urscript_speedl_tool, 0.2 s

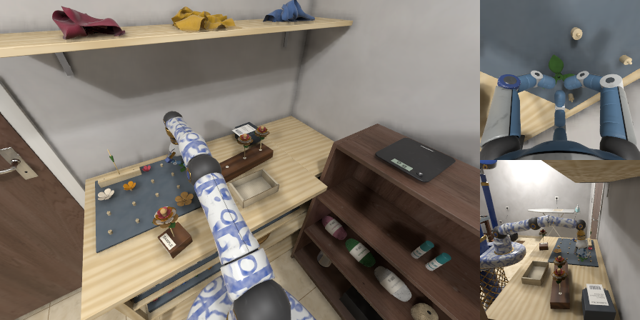R -273 622 709, -5 99 12, -67 -13 73, 16, tips 0 -17 131, 14 8 130, -14 8 130. Base. Camera 1504, 0 65 76, 100 0 0

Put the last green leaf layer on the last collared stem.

speedl(in_tool([-0.001, -0.004, 0.029, 0.05, 0.01, 0.01]), a=5)
rq_move(223)
set_thumb([0.000, 0.001, 0.000])
set_index([-0.003, 0.004, 0.000])
set_middle([0.004, 0.003, 0.001])
set_base([0.000, 0.000, 0.00])
